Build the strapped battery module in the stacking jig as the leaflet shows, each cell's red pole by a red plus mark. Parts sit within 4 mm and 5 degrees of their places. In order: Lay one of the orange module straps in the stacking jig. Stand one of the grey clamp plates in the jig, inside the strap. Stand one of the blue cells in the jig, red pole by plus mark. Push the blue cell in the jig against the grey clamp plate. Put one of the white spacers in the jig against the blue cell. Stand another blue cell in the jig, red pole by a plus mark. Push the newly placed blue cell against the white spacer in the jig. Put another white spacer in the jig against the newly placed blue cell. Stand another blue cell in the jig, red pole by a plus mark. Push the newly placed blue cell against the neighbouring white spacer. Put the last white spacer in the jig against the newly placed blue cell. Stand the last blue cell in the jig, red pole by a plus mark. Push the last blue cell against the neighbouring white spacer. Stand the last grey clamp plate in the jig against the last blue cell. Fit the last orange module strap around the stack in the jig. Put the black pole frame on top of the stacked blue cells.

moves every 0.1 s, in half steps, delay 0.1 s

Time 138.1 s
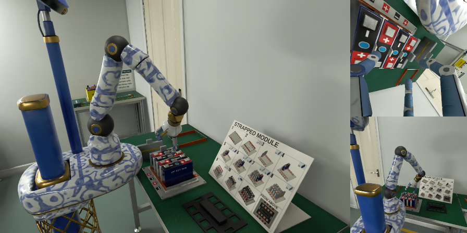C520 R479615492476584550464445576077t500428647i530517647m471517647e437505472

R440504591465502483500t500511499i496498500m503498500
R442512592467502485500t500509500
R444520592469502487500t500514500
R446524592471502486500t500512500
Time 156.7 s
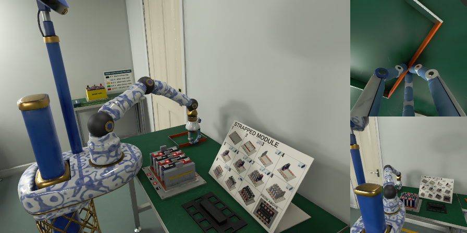C520 R517661574500600500544500410006t500487647i507504647m490506647e453558542

Rt500522487i475485479m526485480
Rt500528481i469481469m532482470
Rm530483472
hold
Ri470482471
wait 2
R505486491500494500500
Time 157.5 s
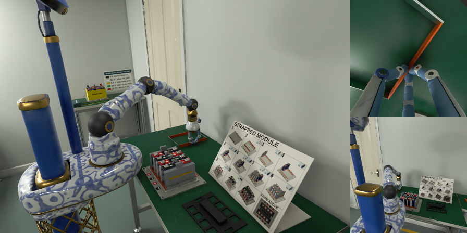C520 R517661574500600500544500410000t500491645i504504645m494504644e453558542

R507470481500486502500
R512444464500474502500
R517422453500464502500
R521408444498458502500
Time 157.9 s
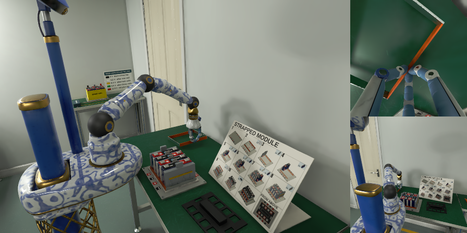C520 R518655570500600500553500415000t500491645i504504645m494504644e454553539

R521406440499454504500
R520406438499452504500
R516408435499452504500
R508416426499450504500
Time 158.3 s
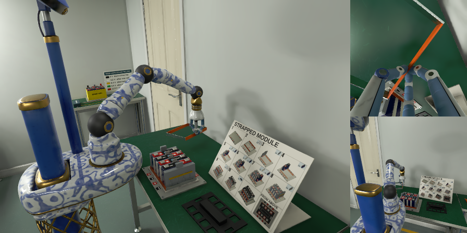C520 R522636558499600499577500436000t500491645i504504645m495504644e454540530

R499424417501446504500
R487436409501444504500
R476446405501444506500
R468462400499446506500
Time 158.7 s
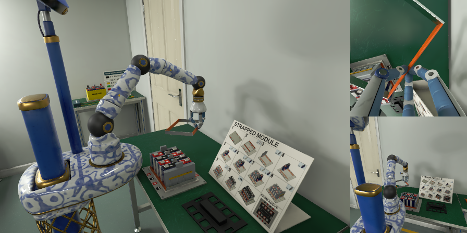C520 R522619539498600499597502475000t500491645i504504645m494504644e451523514

R459478399499448506500
R451490400499450504500
R448496403501452504500
R446500405501454506500
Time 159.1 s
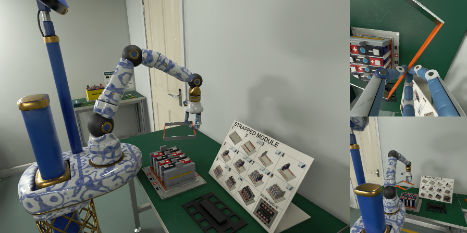C520 R514615521496600498600504507000t500491645i504504645m494504644e446515505

R449506409501456506500
R459526424499464504500
R468544442499474504500e503498491
R483546470499486504500
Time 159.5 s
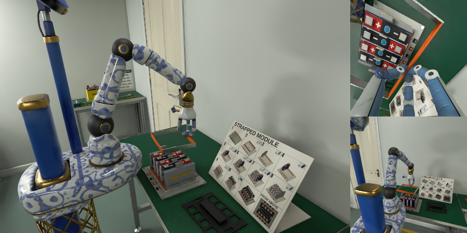C520 R504617502495600497593505537000t500491645i504504645m495504644e440509494

R494536489500494502500
R497520496
hold
hold
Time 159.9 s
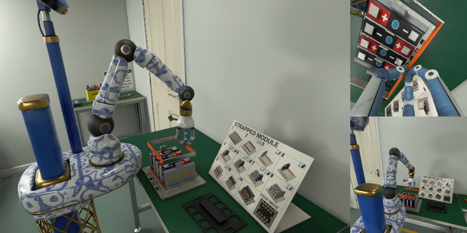C520 R502625498494600497590506544000t500491645i504504645m495504644e443510495

hold
R500514500500500498500
R500528500503498495500
R498536500505498493500
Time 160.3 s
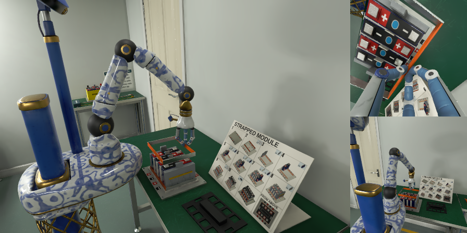C520 R502627498496600497590505544000t500491645i504504645m495504644e444511495

R498534500503498493500
R498526500
R500518502
R502512502
